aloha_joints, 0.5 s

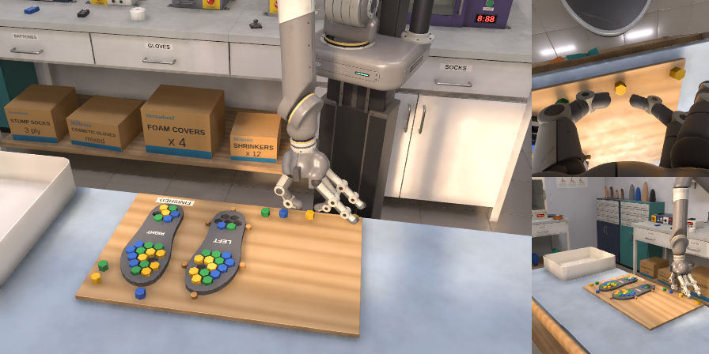R joints 2 45 9 132 12 4 -108, 415 85 48, -2 13 -99, -15 98 13, 29, tips 0 -27 158, 30 125 157, 0 25 160, -30 122 159. Torso joints 881. Base. Camera 1385 535 862, -71 -42 -56, -52 86 1
[0.026, 0.793, 0.164, 2.299, 0.212, 0.076, -1.885, 0.19, 0.000, -0.027, 0.158, 0.030, 0.125, 0.157, 0.000, 0.025, 0.160, -0.030, 0.122, 0.159, 0.881, 0.000, 0.000, 0.000]

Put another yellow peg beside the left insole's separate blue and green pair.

[0.034, 0.807, 0.173, 2.300, 0.214, 0.064, -1.882, 0.18, 0.000, -0.026, 0.158, 0.030, 0.125, 0.157, 0.000, 0.023, 0.160, -0.030, 0.126, 0.156, 0.881, 0.000, 0.000, 0.000]
